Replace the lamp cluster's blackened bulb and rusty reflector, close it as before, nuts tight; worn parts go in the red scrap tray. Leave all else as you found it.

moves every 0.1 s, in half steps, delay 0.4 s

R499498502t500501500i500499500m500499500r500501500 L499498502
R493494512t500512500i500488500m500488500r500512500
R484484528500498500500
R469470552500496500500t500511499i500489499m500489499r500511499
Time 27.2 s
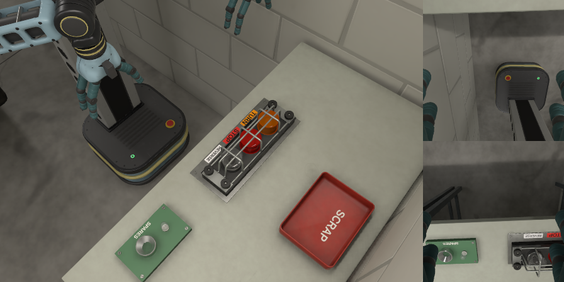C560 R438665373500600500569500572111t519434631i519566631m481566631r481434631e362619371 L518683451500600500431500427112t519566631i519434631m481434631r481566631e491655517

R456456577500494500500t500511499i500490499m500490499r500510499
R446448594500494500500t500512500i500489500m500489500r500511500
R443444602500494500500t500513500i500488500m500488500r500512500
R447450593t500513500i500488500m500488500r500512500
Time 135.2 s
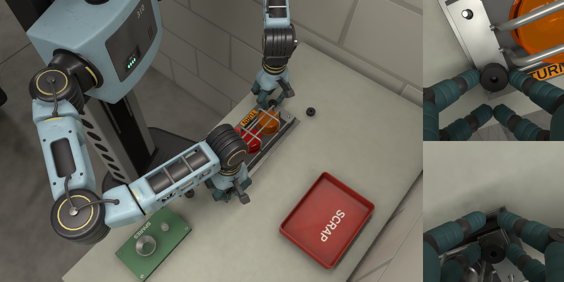C560 R502720337501600500408500460014t519483630i519514629m481519631r481480631e434665301 L533720406500600500408500460025t518521631i519480631m481492628r481508628e527659482

R486498509500604500500t500499500i500499500m500499500r500501500 L513498492500604500500t500499499i500503499m500499500r500500501
R492498507500554500500t500503499i500495498m500494498r500506498 L505498496500552500500t500496499i500509497m500506498r500494498
R503500500500478500500t500506498i500490497m500489496r500512497 L495498504498476499500t500492497i500514494m500511495r500488495
R512498494500412500500t500508497i500487495m500485494r500514496 L486498509498412499500t500491497i500515494m500512495r500488494
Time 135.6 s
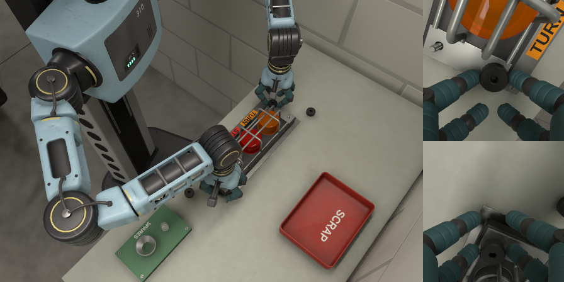C560 R499720337500600500407501536020t519482631i519518631m481519631r481478631e431665300 L537720406500600500407500536023t518520631i519481631m481487630r481513630e527658482

R519498491500368500500 L479498512498370499500t500490497i500515494m500509497r500491496
R522498497500350500500i500495498 L476498509500352500500
R522498501500348500500 L475498504500350500500e500502500
R521498505500358500500 L476498499500358500500t500494498i500512496m500504498r500496498e500502500
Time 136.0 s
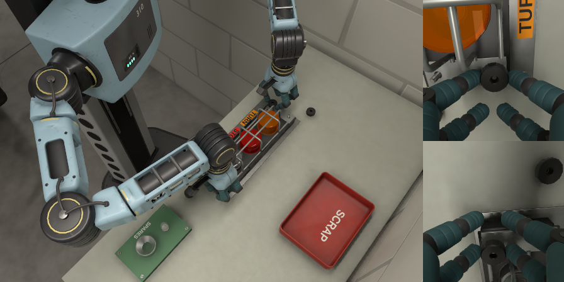C560 R497720338501600500428501570012t519485630i519513630m481519631r481481630e430665300 L538720405500600500428500569021t519519631i519482631m481490629r481509629e527657481

R515498506498396499500t500498501i500504501m500491497r500508497 L481498499500396500500t500498499i500504499m500501499r500498499e501498496
R506498505498448499500t500492502i500511503m500499499r500502499 L490498500500446500500t500501500i500499500m500499500r500501500
R493500502498524499500t500488503i500516505m500504501r500497501 L503498502499522502500t500503500i500497500m500497500r500503500
R483500500500588500500i500514504m500504501r500497501 L512498504499588502500t500503500i500497500m500496500r500503500
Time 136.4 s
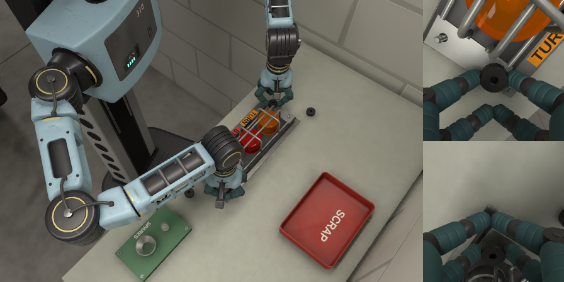C560 R500720336500600500400500499000t519490628i519505626m481518630r481481630e433665301 L535720406500600500400500500020t518519630i519482631m481494628r481506628e527659482

R476500499500630500500i500509502m500504501r500497501e480500493 L519498504500632500500m500497500
R474498501500648500500t500504500i500497500m500496500r500504500e480500493 L522498501498648499500t500496501i500505500m500494503r500507503
R475498507500650500500t500505500i500495500e486498495 L521498495498650499500t500497501i500505500r500506503
R478498509500642500500m500494500r500505500 L520500493500642500500t500496501i500505500
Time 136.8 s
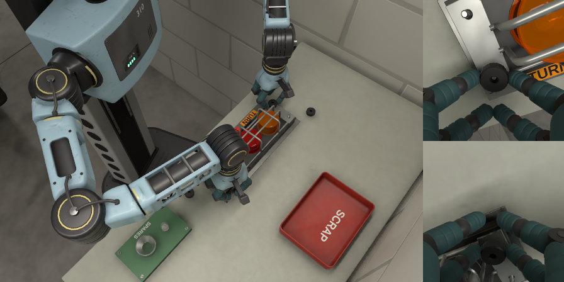C560 R502720337500600500408500461014t519483630i519513629m481519631r481480630e434665301 L533720406500600500408500461024t518521630i519480631m481492628r481508628e527658482

R486498509500604500500t500500499i500499499m500497499r500503499 L513500492500606500500t500498499i500504499m500500501r500499500
R492500507500554500500t500503499i500495498m500492497r500508497 L505500496500554500500t500495498i500509497m500507498r500493498e502492491
R503500500500478500500t500506498i500490496m500487495r500513495 L495498504500478500500t500491496i500514494m500512495r500487495
R510500493500412500500t500507497i500488495m500485494r500515494 L487498511500412500500t500491496i500515494m500512495r500488495
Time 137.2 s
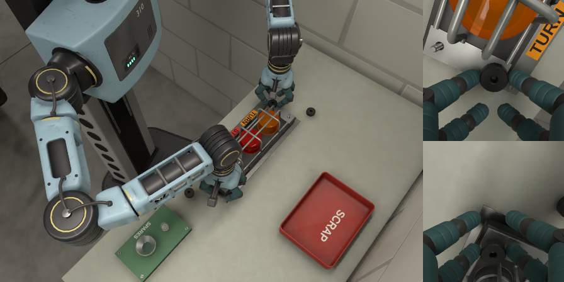C560 R499720337500600500407500536019t519482631i519518631m481520631r481480631e431665300 L537720406500600500407500536023t518520631i519481631m481487630r481513630e527658482

R516498492500368500500t500505498 L479498512500368500500t500490496i500516494m500509496r500491496
R521498495500350500500i500496498r500514495 L476498509500350500500t500490497
R523498499500350500500i500499500e522492507 L475498504500348500500e500502503
R520498503500358500500 L476498499500358500500t500493498i500512496m500505498r500495498e500498500
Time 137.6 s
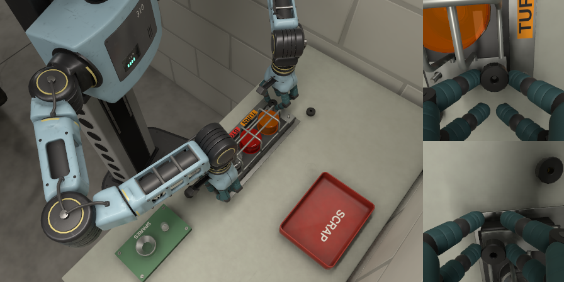C560 R497720338500600500428500570010t519486630i519512629m481519631r481481631e430665300 L538720405500600500428500570020t518519631i519482631m481491629r481508629e527658481

R514498505500400500500 L481498499500396500500t500497499i500504499m500502499r500498499
R506496505498444499500 L488498499500448500500t500501500i500499500m500499500r500501500
R500492503 L502498501500524500500t500503500i500497500m500497500r500503500
R499488502 L512498504500588500500t500504500i500496500m500496500r500504500
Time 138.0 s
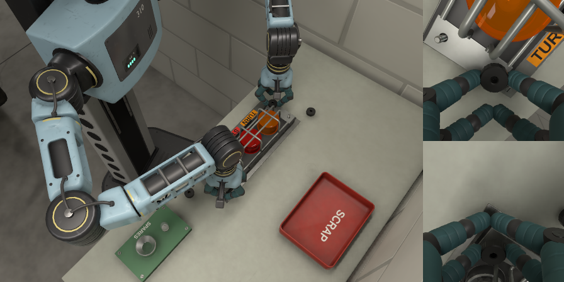C560 R501720336500600500400500499000t519490628i519505626m481518631r481482631e433665301 L535720406500600500400500499020t518519630i519483631m481494628r481506628e527659483

R497488500 L519498504500630500500
L523500502500648500500t501496500i500506500m500494503r500507503e501496496
L522500497500650500500t501496500i500506500e502492491
L520500493500642500500t500496501
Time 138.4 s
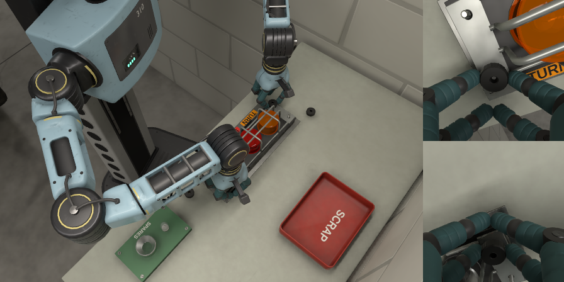C560 R503720337500600500410500456000t519490628i519505626m481518631r481481631e435664301 L533720406500600500408500461024t518520631i519480631m481492628r481507628e527658482

L512498491500604500500t500499500i500503499m500500501r500500501
L505498496500554500500t500495499i500509497m500507498r500493498
L495498504500478500500t500492497i500514494m500512495r500488495
L486500509498412499500t500491497i500516494m500512495r500488495
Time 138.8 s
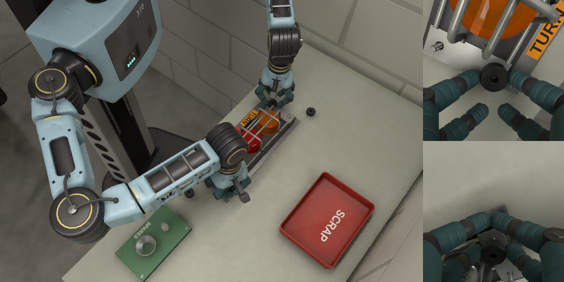C560 R502719337500600500410500456000t519490628i519505626m481518631r481482631e435664301 L537720406500600500407500536023t519520631i519481632m481487630r481513630e527658482

L479498512498368499500t500489496i500517494m500510496r500490496e499500512
L474498508500352500500i500516494m500507497
L473498503500350500500
L476498499500358500500t500493498i500512496m500505498r500495498
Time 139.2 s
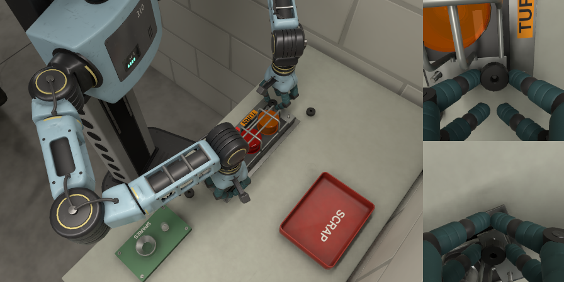C560 R502719337500600500410500456000t519490628i519505626m481518631r481482631e435664301 L539720405500600500428500570021t519520631i519482631m481491629r481509629e527658481

L481498499500396500500t500498499i500504498m500502499r500498499
L490498500500446500500t500501500i500499500m500499500r500501500
L502498501500522500500t500503500i500497500m500497500r500503500e500496500
L512498504500588500500t500504500i500496500m500496500r500504500
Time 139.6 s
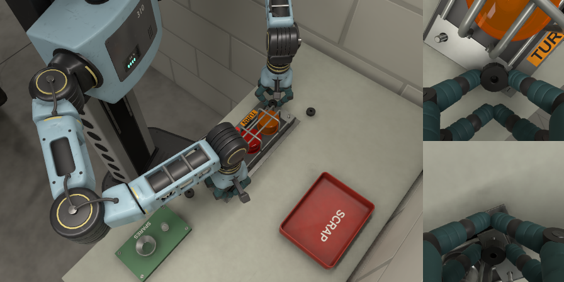C560 R502719337500600500410500456000t519490628i519505626m481518631r481481631e435664301 L535720407500600500400500500020t519519631i519483631m481494628r481506628e527658483

L520500503500632500500
L522500501500648500500t500496501i500506500m500494503r500506503e501496496
L521500495500650500500t500496501i500506500e502496491
L519498491500642500500t500495500i500506500m500496502e502494484
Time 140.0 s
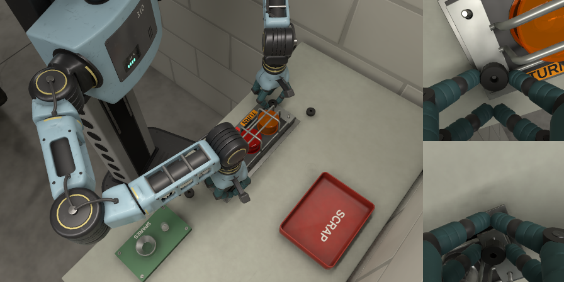C560 R502719337500600500410500456000t519490628i519505626m481518631r481481631e435664301 L533720406500600500408500461024t519521631i519480631m481492628r481508628e527659483

L512498494500602500500t500498499i500504499m500501500r500499500
L505498496500556500500t500495497i500509496m500507497r500493497
Lt500491497i500515494m500513495r500488495
Lt500490497i500516494m500512495r500488495
